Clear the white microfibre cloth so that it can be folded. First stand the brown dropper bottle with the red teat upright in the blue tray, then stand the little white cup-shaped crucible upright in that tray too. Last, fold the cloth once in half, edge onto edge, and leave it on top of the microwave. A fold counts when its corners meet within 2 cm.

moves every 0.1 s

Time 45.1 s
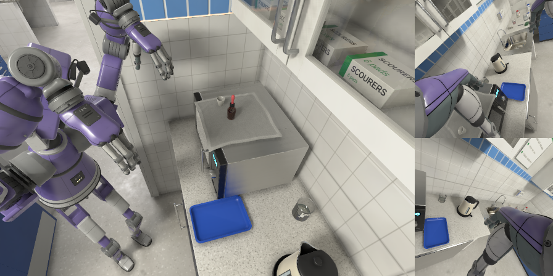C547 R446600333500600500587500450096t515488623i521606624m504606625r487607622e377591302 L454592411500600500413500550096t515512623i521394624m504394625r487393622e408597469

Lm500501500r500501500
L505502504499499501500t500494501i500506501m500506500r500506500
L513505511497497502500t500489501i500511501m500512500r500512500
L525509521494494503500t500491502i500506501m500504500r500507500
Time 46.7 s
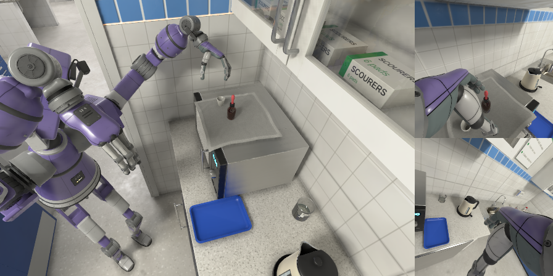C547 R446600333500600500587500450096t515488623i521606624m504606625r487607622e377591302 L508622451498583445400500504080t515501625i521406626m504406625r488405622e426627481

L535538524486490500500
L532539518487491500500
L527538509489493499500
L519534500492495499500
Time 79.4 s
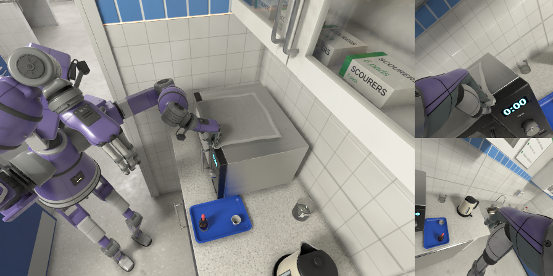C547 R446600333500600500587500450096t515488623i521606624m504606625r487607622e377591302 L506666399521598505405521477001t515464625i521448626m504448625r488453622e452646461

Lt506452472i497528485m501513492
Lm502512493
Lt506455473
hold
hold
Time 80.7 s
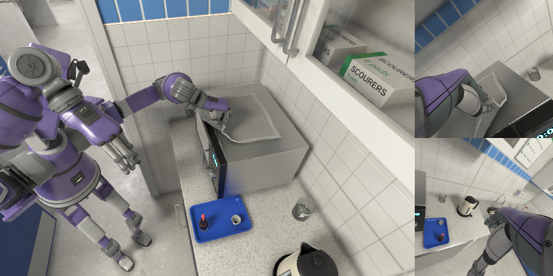C547 R446600333500600500587500450096t515488623i521606624m504606625r487607622e377591302 L516646410521598505405521478000t517462625i522447626m508449625r488453622e452641460

L526465514e505484489
L529467512500500498500
L535473509500500498500
L540480504
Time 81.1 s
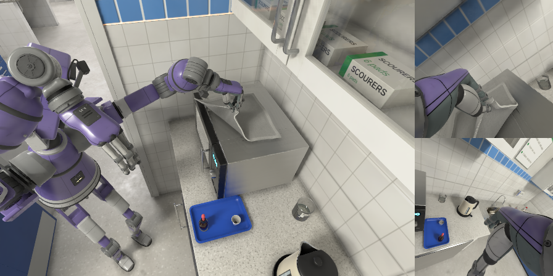C547 R446600333500600500587500450096t515488623i521606624m504606625r487607622e377591302 L528632415522597505405522478000t517462625i522447626m508449625r488453622e454635454

L544490498501500498500
L545499493
L543511490
L540521489500500498500
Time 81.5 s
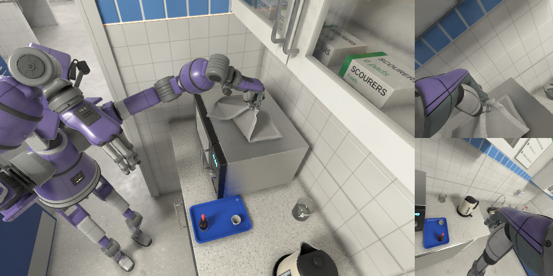C547 R446600333500600500587500450096t515488623i521606624m504606625r487607622e377591302 L546631413523597505405523478000t517462625i522447626m508449625r488453622e459631440

L534531491
L529538494
L523542497e505516495
L518543498e502517501
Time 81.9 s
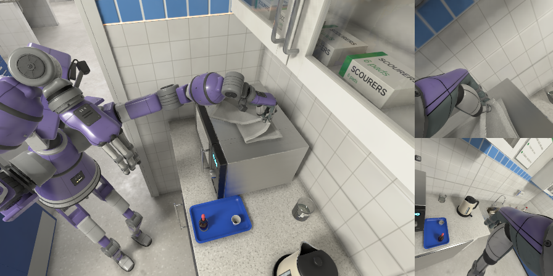C547 R446600333500600500587500450096t515488623i521606624m504606625r487607622e377591302 L559645411524597506405524478000t517462625i522447626m508449625r488453622e462635433

L512536500500500499500
L508526500
L505520500
L504516500
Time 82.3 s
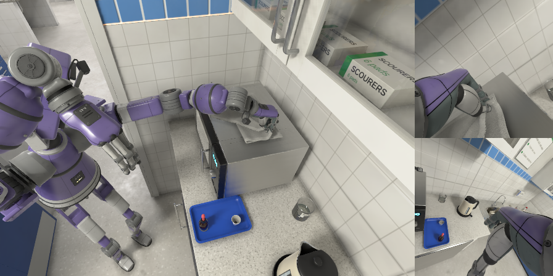C547 R446600333500600500587500450096t515488623i521606624m504606625r487607622e377591302 L563658411524597506406525478000t517462625i522447626m508449625r488453622e463641434

L502509500
hold
L500500500
hold
L499499500
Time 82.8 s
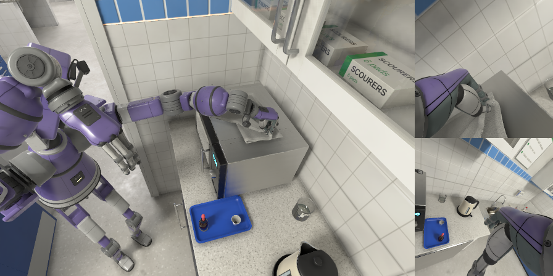C547 R446600333500600500587500450096t515488623i521606624m504606625r487607622e377591302 L563660411525597506406525478000t517462625i522447626m508449625r488453622e463642434

L496492500
L492484500500499500500
L487476501
L483471501500499499500
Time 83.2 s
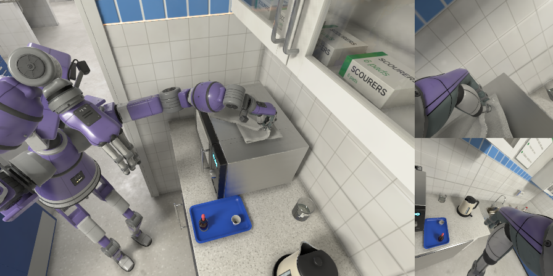C547 R446600333500600500587500450096t515488623i521606624m504606625r487607622e377591302 L559653411525597506406525477000t517462625i522447626m508449625r488453622e463640436

L477468501500499499500
L472467501500499500500
L469468503
L468468504e492486516
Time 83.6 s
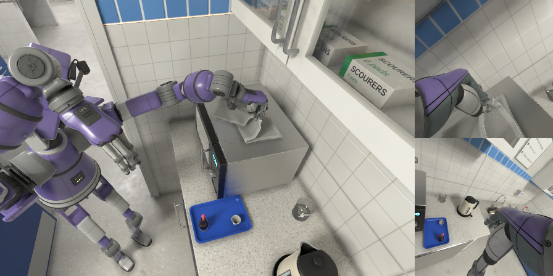C547 R446600333500600500587500450096t515488623i521606624m504606625r487607622e377591302 L548639412526596506406526476000t517462625i522447626m508449625r488453622e460636442

L476466506
L490466507500499500500
L514478502501499499500
L534495498501500498500
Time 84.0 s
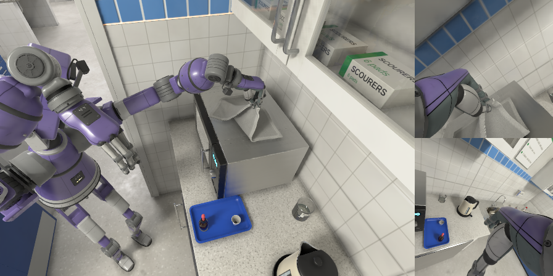C547 R446600333500600500587500450096t515488623i521606624m504606625r487607622e377592302 L547628413527596507407527476000t517462625i522447626m508449625r488453622e459630441

L541514496501500497500
L537525496501500497500
L530534497501500497500
L524539498501500497500
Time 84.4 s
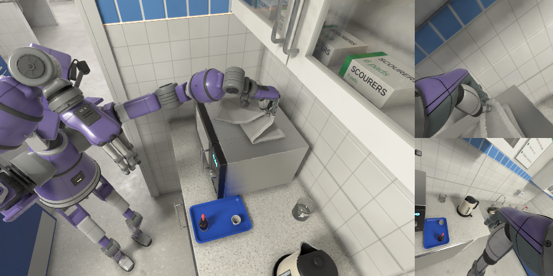C547 R446600333500600500587500450096t515488623i521606624m504606625r487607622e377592302 L562638412530595508408531476000t517462625i522447626m508449625r488453622e462631430

L519542500501500497500
L515541501
L511533501500500498500
L507525501
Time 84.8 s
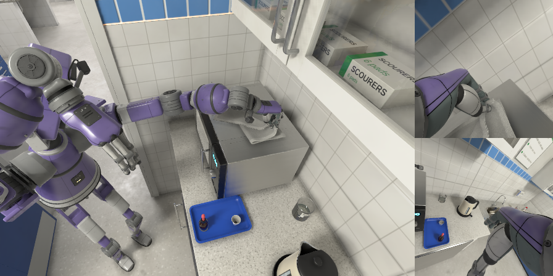C547 R446600333500600500587500450096t515488623i521606624m504606625r487607622e377592302 L567654412532594508409533476000t517462625i522447626m508449625r488453622e464640431

L505519500e500506503
L504516500
L502509500500500499500
hold
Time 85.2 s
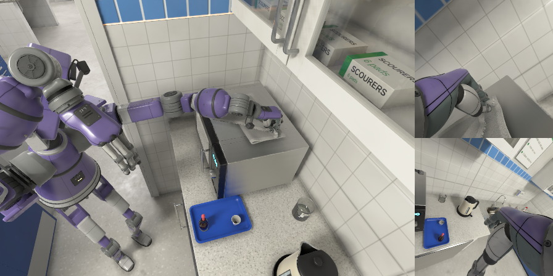C547 R446600333500600500587500450096t515488623i521606624m504606625r487607622e377592302 L569659412533594509409534476000t517462625i522447626m508449625r488453622e464642432

hold
hold
Lt504460477i497526487m497510494r500498500
L500499500t501480490i498509495m497500498r499489501
Lt499505499i499489500m498486501r500484500
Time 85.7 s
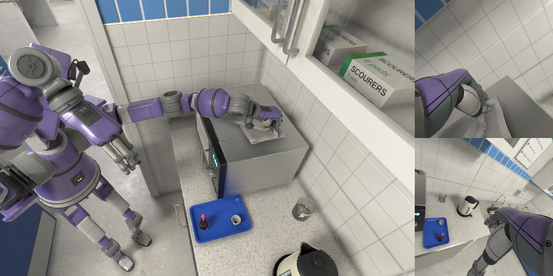C547 R446600333500600500587500450096t515488623i521606624m504606625r487607622e377592302 L569659412533594509409534476000t516461624i521445626m505448624r487447622e464642433

Lt499515500i500484500m499482501r500482500
Lt499519501i500482499m499481502r501489499
Lt499514501i500489499m499489501r500491500
Lt500505500i500497499m500497500r500495500
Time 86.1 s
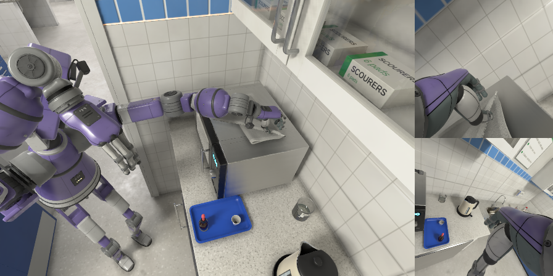C547 R446600333500600500587500450096t515488623i521606624m504606625r487607622e377592302 L569659412533594509409534476035t515478625i521428625m504428626r488432622e464642432

hold
Lt500499500
Li500501500
hold
L500499500
hold
L500499500
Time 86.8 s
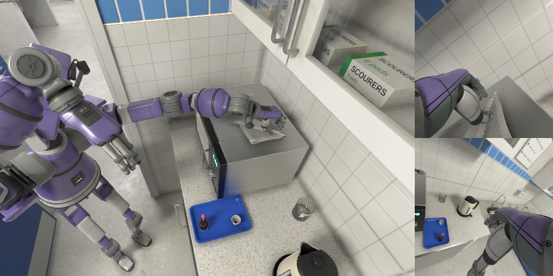C547 R446600333500600500587500450096t515488623i521606624m504606625r487607622e377592302 L569658412533594509409534476033t515477625i521430625m504429625r488429622e464642432

L500494501
L499486501
L493478503500499501500
L484474507499498503500
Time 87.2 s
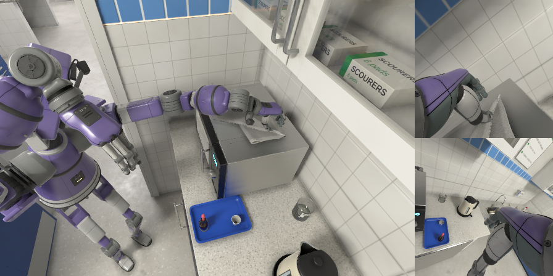C547 R446600333500600500587500450096t515488623i521606624m504606625r487607622e377592302 L568653413533594509409534476033t515477625i521430625m504429625r488429622e463640432

L473476512499496505500
L461485518498495507500
L454493522497494508500
L452498525497494508500e485503541
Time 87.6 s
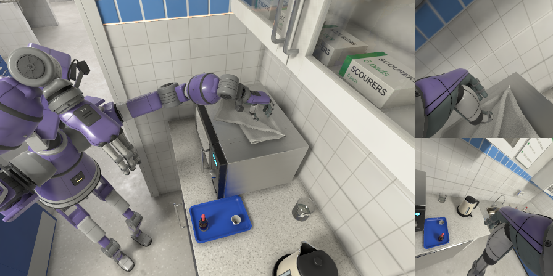C547 R446600333500600500587500450096t515488623i521606624m504606625r487607622e377592302 L552646420524597508408526469033t515477625i521430625m504429625r488429622e460639444

L453500526496495508500e483503539
L453500528495495508500e480503539
L453500527496496508500e480506534
L453501526497496508500e481505531
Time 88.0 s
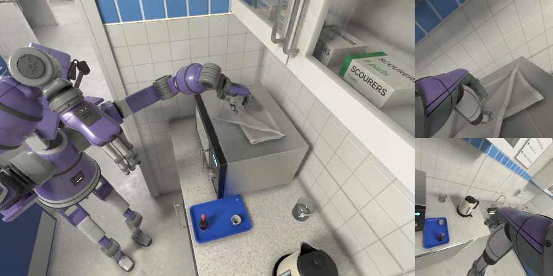C547 R446600333500600500587500450096t515488623i521606624m504606625r487607622e377591302 L532646430515599503409515462033t515477625i521430625m504429625r488429622e452640460

L454502524498496508500
L458507520499497508500
L467509515499498506500
L480513510500498505500
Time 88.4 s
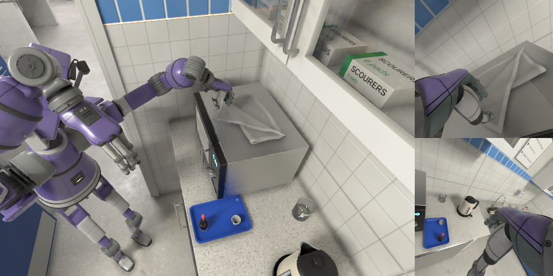C547 R446600333500600500587500450096t515488623i521606624m504606625r487607622e377591302 L515648439506600501410506457033t515477625i521430625m504429625r488429622e444643471

L491512505
L497507501
hold
L500500500
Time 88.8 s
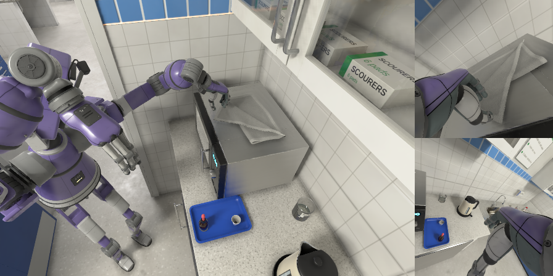C547 R446600333500600500587500450096t515488623i521606624m504606625r487607622e377591302 L512651440503600502410504456033t515477625i521430625m504429625r488429622e442644473

hold
L501505500
L501514500
L500522500500499500500
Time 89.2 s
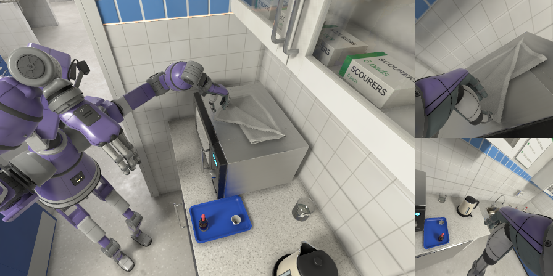C547 R446600333500600500587500450096t515488623i521606624m504606625r487607622e377591302 L512655440503600502410503456033t515477625i521430625m504429625r488429622e442645473

L500524500
L500523500
L500520500499499500500
L500514500
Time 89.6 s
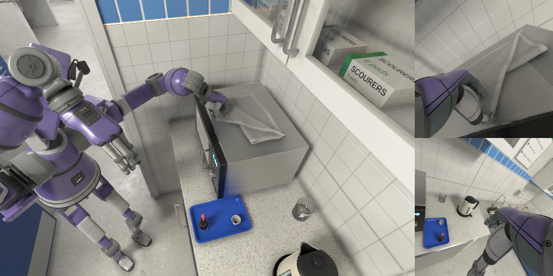C547 R446600333500600500587500450096t515488623i521606624m504606625r487607622e377591302 L512664440503600501411503455033t515477625i521430625m504429625r488429622e439647476

L500507500500500500500
L500504500
L501503500
L501503500
hold
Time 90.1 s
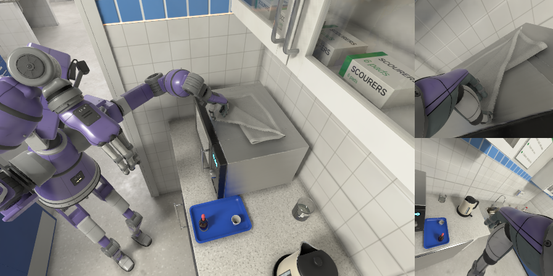C547 R446600333500600500587500450096t515488623i521606624m504606625r487607622e377591302 L512665440503600501411503455032t515477624i521430625m504429625r488429622e439648476

hold
L500503501
Lm499501500
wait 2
Lt501499500r500502500
L501503501t500495500i500504500m500505500r500506500
L503503501
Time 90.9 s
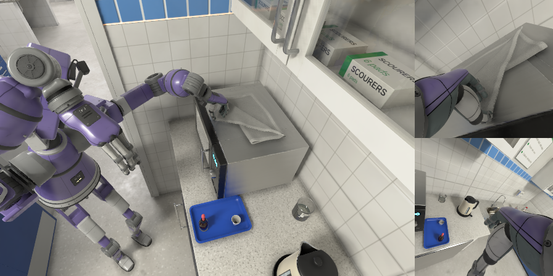C547 R446600333500600500587500450096t515488623i521606624m504606625r487607622e377591302 L513665440503600501411503455028t515475624i521432625m503432625r488433622e439648476

L504502502t500495500i500504500r500506500
L504502502t500495500i500504500m501505500r500506500
L503503502t500496500i500504500r500506500
L503503502t500496500i500504500m500504500r500506500
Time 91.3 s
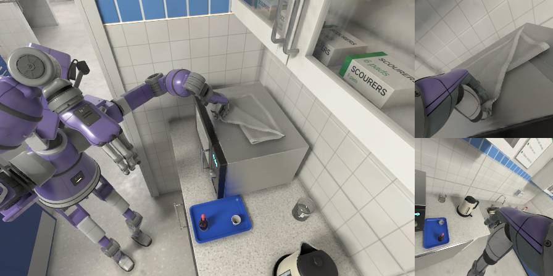C547 R446600333500600500587500450096t515488623i521606624m504606625r487607622e377591302 L514665441503600501411503455017t515470624i521437625m504438625r488440622e439648476

L503502502t500496500i500504500m500504500r500506500
L504502502t500496500i500504500m500504500r500506500
L504503502t501495500i500504500m500504500r500506499
L503503502t501495500i500504500m500504500r500506499
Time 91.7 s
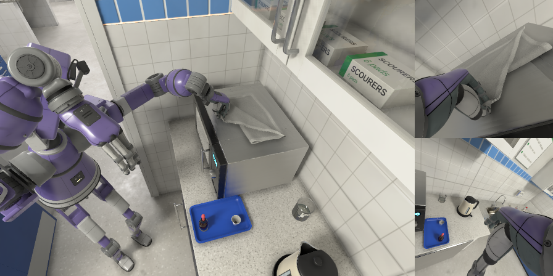C547 R446600333500600500587500450096t515488623i521606624m504606625r487607622e377591302 L515665441503600501411503455007t515465624i521442625m504443625r487448622e439648476

L503502501t501495500i500504500m500504501r500506500
L503503501t500495500i500504500m500504501
L503503501t500494499i500505500m500504500r500503500
L502503501t500498499i500505500m500505500
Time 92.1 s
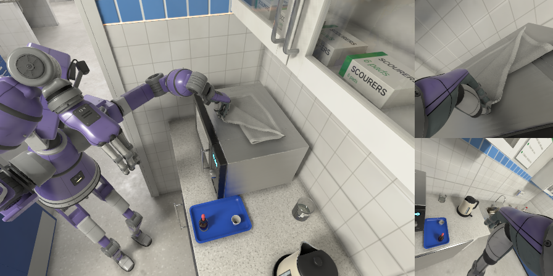C547 R446600333500600500587500450096t515488623i521606624m504606625r487607622e377591302 L516665442503600501411503455003t514465625i521445626m504447626r487453622e440648475

Li500506500m500506500
Li500507499
Lt501492498i500504498m500502499
Lt503473491i499513494m501506496
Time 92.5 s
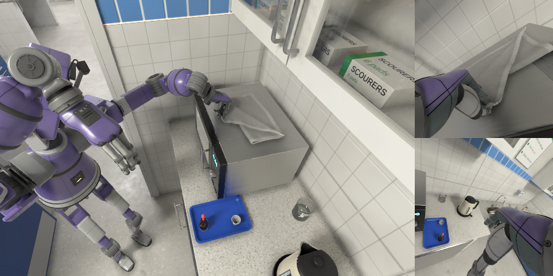C547 R446600333500600500587500450096t515488623i521606624m504606625r487607622e377591302 L516665442503600501411504455002t514466625i521448626m504450626r487453622e440648475

Lt505458480i498521489m501510493
Lt507453473i497527486m501513492
L501500500
L504495502500499500500
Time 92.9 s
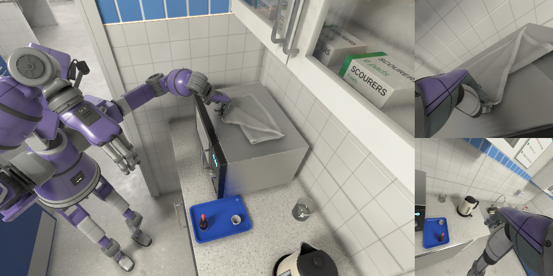C547 R446600333500600500587500450096t515488623i521606624m504606625r487607622e377591302 L516665442503600501411503455000t514463625i521447626m504449626r487453622e440648475

L507489503501498499500
L511482505502497497500
L515477507502495496500m501514492
L522474509503493495500
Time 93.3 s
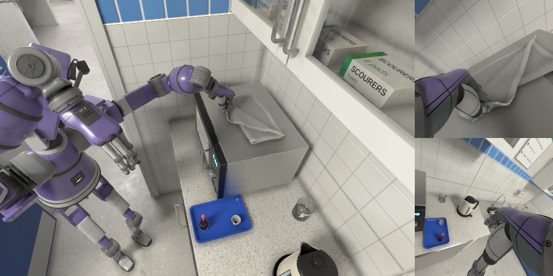C547 R446600333500600500587500450096t515488623i521606624m504606625r487607622e377591302 L522657445507600504414508450000t514463625i521447626m504449626r487453622e443646472

L528475512504491494500
L533480516505489493500
L536486518506488492500
L537493521507488492500i497528485
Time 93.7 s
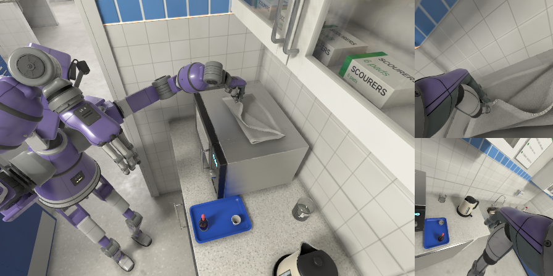C547 R446600333500600500587500450096t515488623i521606624m504606625r487607622e377591302 L536649452515598513424520438000t514463625i521447626m503449626r487453622e450643463

L536498523507488492500
L534503526507488492500
L531508529507489492500e511496483
L521514531506491494500
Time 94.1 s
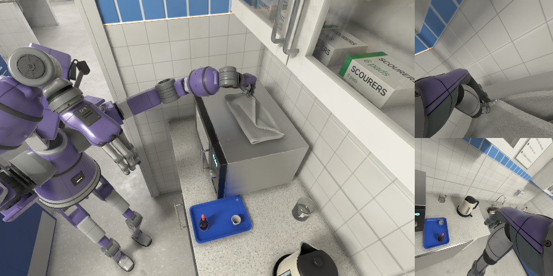C547 R446600333500600500587500450096t515488623i521606624m504606625r487607622e377591302 L550651464521595525438533429000t514462624i522447626m503449626r487453622e456641454

L511518533505493496500
L503519528503496497500
L499515521
L497511515
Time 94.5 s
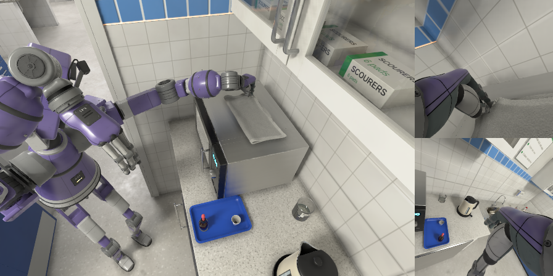C547 R446600333500600500587500450096t515488623i521606624m504606625r487607622e377591302 L551658474523593529442537427000t514462624i522447626m503448626r487453622e455644457

L497510511
L498506507
L499502502
hold
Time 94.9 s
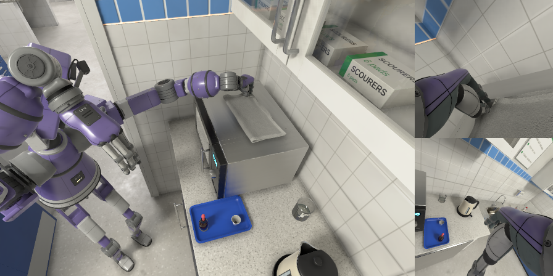C547 R446600333500600500587500450096t515488623i521606624m504606625r487607622e377591302 L550660477523593529442537427000t514462624i522447626m503448626r487453622e453646460

hold
Lt508456474
Lt506466483i498520490m501509494r500496501
Lt503489495i499502497m501496498r500488501
Lt502508499i500488499m501486499r500485500
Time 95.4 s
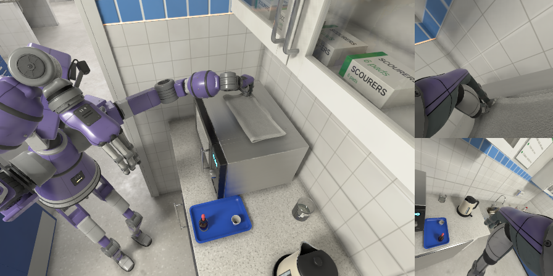C547 R446600333500600500587500450096t515488623i521606624m504606625r487607622e377591302 L550660477523593529442537427002t513461624i521445626m503444626r487446622e453646460

Lt502513500i501484500m501486499r500484499
Lt502515501i500486499m501488500r500489499
Lt500509501i500494500m500495500
Lt500502501i500500499
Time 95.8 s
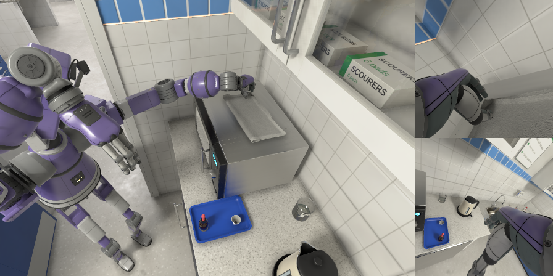C547 R446600333500600500587500450096t515488623i521606624m504606625r487607622e377591302 L550660477523593529442537427028t515475625i521431625m504431625r487432621e453646460

Lt500499500i500502500m500501500
L500499500
hold
L500499500
L500498500
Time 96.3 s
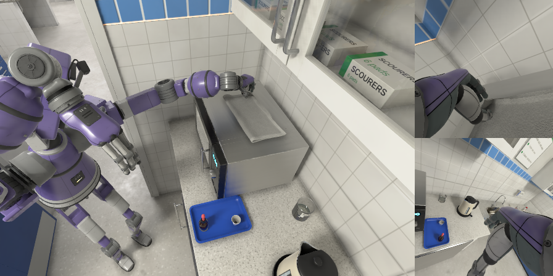C547 R446600333500600500587500450096t515488623i521606624m504606625r487607622e377591302 L550659477523593529442537427026t515474624i521432625m504432625r487432621e453646459

L501492501
L501485502501499500500
L504480505
L507479509501499499500
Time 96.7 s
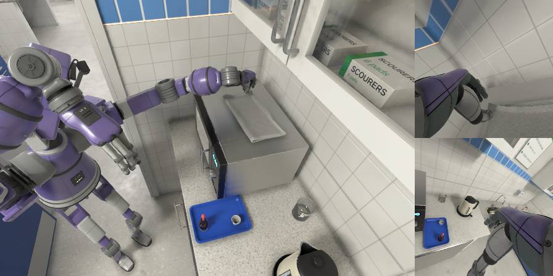C547 R446600333500600500587500450096t515488623i521606624m504606625r487607622e377591302 L551653478523593530443538427026t515474624i521433625m504432625r487432621e455643457

L511483517501498499500
L515488522502498499500
L514494520502498498500
L509499513502498498500
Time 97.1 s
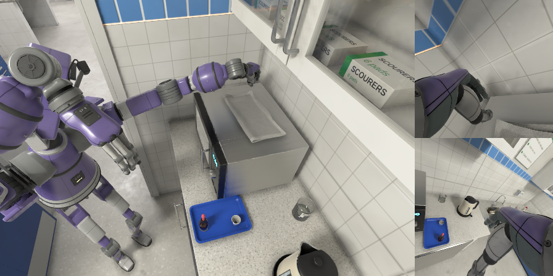C547 R446600333500600500587500450096t515488623i521606624m504606625r487607622e377591302 L556649486523592532446540426026t515474624i521433625m504432625r487432621e459637446

L505500508502499499500
hold
hold
hold
hold
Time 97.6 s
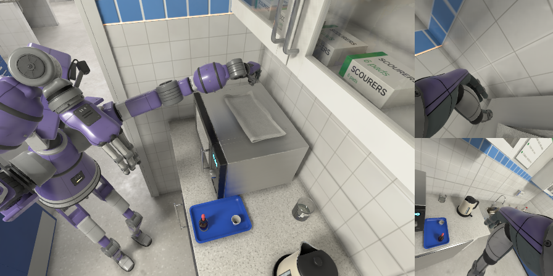C547 R446600333500600500587500450096t515488623i521606624m504606625r487607622e377591302 L557648487524591533446541426026t515474624i521433625m504432625r487432621e460635440

hold
L500511502t500496500i500504500m500504500r500504500
L499522503
L499527504499500500500i500504500m500505500r500504500
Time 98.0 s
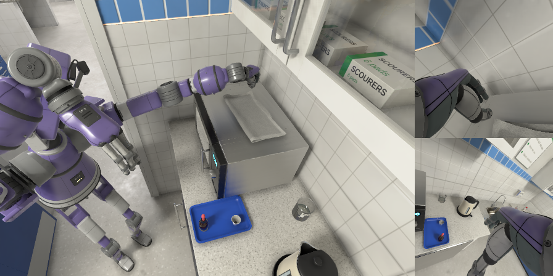C547 R446600333500600500587500450096t515488623i521606624m504606625r487607622e377592302 L557654488524591534446541426020t515471624i521436625m504436625r487436621e459639445

L500524502i500501500m500501500r500503500
L500518499t500491498i500504499m500502499
L499514499t500499500i500501500m500502500
L500512500t500495499i500503500m500502500r500504500
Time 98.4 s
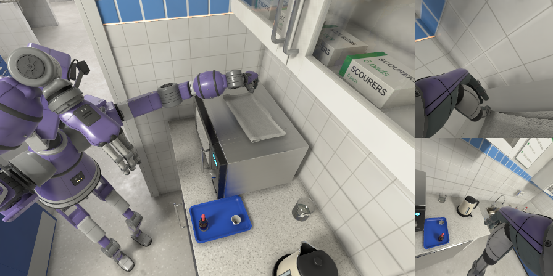C547 R446600333500600500587500450096t515488623i521606624m504606625r487607622e377591302 L557662488524591533446541426013t515466623i521438625m504438625r487438621e458644450

L500511501t501486495i499508497m500505498r500504500
L500506500t499500500i499500500m499500500r500501500
Lt501493498i500504499m500502499r500503500
Lt499510503i501495502m500498501r500497500
L500500500t500501501i501499501m500500501r500502500
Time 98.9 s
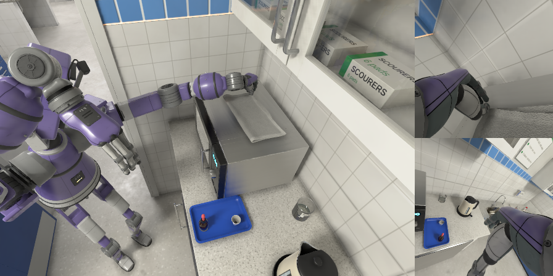C547 R446600333500600500587500450096t515488623i521606624m504606625r487607622e377591302 L557664488524591533446541426004t516460622i521442624m504440624r487442621e458646452

Lt499508502i500496501m500498501r500497500
Lt500505502r500498500
L501501500t500506501
Lt500505501
